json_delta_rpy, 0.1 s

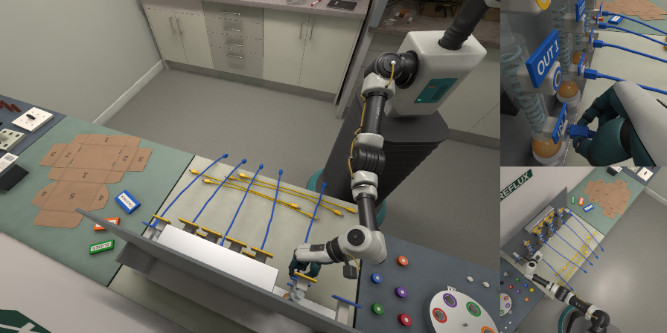R 661 -509 928, 52 -27 -81, -44 -90 1, 2, tips 12 36 123, 15 61 126, 7 45 62, -10 43 56, -22 42 50. Base. Camera 774 -621 1679, -57 -5 -82, -2 100 -4

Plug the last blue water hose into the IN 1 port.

{"arm": {"position": {"x": -2.9, "y": 0.8, "z": -0.8}, "rotation": {"roll": -0.1, "pitch": -0.8, "yaw": 2.4}, "grip": 0.07, "thumb": {"thumb_x": -0.3, "thumb_y": -2.3, "thumb_z": -0.1}, "index": {"index_x": -0.1, "index_y": 2.4, "index_z": 0.1}}}
